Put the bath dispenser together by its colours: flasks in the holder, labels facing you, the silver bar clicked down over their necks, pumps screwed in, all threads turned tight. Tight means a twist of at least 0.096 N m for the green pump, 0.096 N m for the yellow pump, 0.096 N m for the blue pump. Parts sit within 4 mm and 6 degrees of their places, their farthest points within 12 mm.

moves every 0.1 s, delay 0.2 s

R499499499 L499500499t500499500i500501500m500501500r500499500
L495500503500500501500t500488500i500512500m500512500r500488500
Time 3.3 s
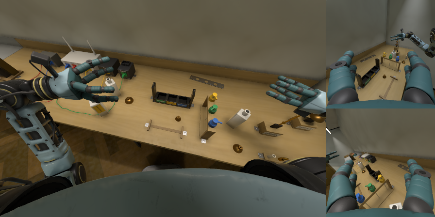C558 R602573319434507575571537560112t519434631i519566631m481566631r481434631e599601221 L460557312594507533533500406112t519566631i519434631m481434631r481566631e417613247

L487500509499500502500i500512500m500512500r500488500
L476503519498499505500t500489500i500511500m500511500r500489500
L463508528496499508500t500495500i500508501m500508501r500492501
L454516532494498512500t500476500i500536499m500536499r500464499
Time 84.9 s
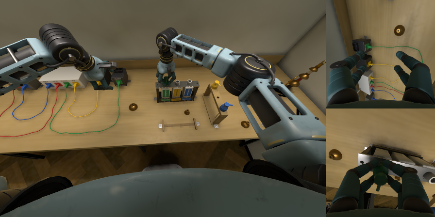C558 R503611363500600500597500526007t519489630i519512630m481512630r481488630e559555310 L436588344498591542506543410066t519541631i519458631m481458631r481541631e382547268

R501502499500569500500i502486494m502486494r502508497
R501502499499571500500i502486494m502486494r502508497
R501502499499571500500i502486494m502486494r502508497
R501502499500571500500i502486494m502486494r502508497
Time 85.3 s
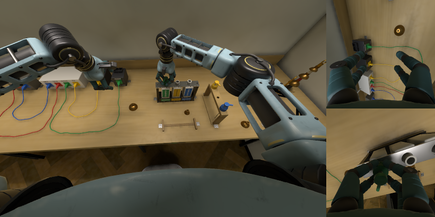C558 R504611363500600500593500463007t519489630i519512630m481512630r481488630e559555310 L436588344498590543506543410066t519541631i519458631m481458631r481541631e382547268

R501502498500572500500i502486494m502486494r502508497
R501502498500572500500i502486494m502486494r502508497
R501502499499572500500i502486494m502486494r502508497
R501502499499571500500i502486494m502486494r502509497
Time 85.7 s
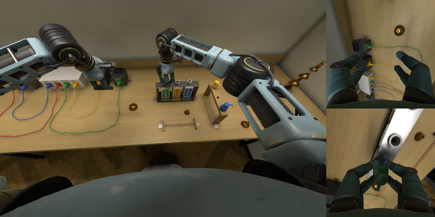C558 R503611363500600500537500407007t519489630i519512630m481512630r481488630e559556310 L436588344498591543506543410066t519541631i519458631m481458631r481541631e382547268

R500502498500571500500i502486494m502486494r502508497
R500502498500572500500i502486494m502486494r502508497
R500502498500572500500i502486494m502486494r502509497
R501502499499572501500i502486494m502486494r502509497
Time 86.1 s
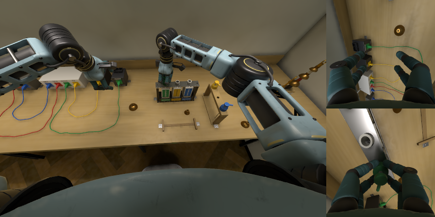C558 R504611363500600500467500406007t519489630i519512630m481512630r481488630e559556310 L436588344498590543506543410066t519541631i519458631m481458631r481541631e382547268

R501502499499572501500i502486494m502486494r502509497
R501502499500571501500i502486494m502486494r502509496
R501502498500565500500i502486494m502486494r502509497
R501502499500557500500i502486494m502486494r502509497
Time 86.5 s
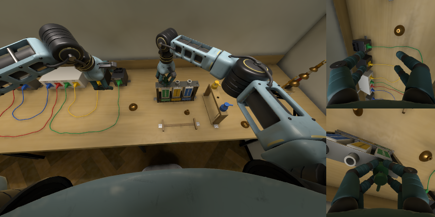C558 R503611363500600500405500469007t519489630i519512630m481512630r481488630e559557310 L436588344498590543506543410066t519541631i519458631m481458631r481541631e382547268

R500502499499538500500i502486494m502486494r502508497
Ri502486494m502486494r502509497
R500502499500507500500i502486494m502486494r502509496
Ri502486494m502486494r502509496
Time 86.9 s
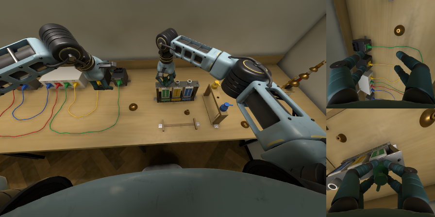C558 R503611363500600500406500535007t519489630i519512630m481512630r481488630e559558310 L436588344498590543506543410066t519541631i519458631m481458631r481541631e382547268

Ri502486494m502486494r502509497
Ri502486494m502486494r502508497
R501501499t499505498i501493497m501493497r501504498
Rt500499500i500501500m500501500r500501500
Rt500498500i500502500m500502500r500498500
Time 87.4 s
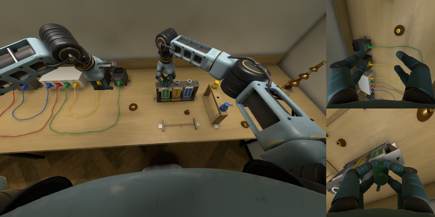C558 R503611363500600500409500540007t519489630i519512630m481512630r481488630e559558310 L436588344498590543506543410066t519541631i519458631m481458631r481541631e382547268

R501500498500497501500t500496500i500504500m500504500r500496500
R501500498500488500500t500492500i500507500m500508500r500492500
R501500498500473500500t499491501i500509501m500509501r500491501
R501500499500457500500i500505501
R501499499500444500500t500498501m500503501r500498501
R501499499500437500500
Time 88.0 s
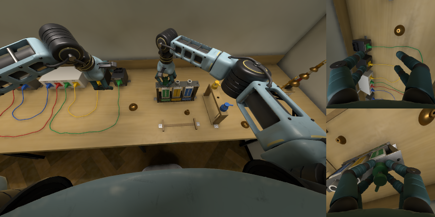C558 R503611363500600500404500530023t519481630i519520630m481519631r481481630e559557310 L436588343498591542506542410066t519541631i519458631m481458631r481541631e382547268

R501499498500433500500
R501499498500432500500m500499500
R502499499500431500500
R502499499501431500500
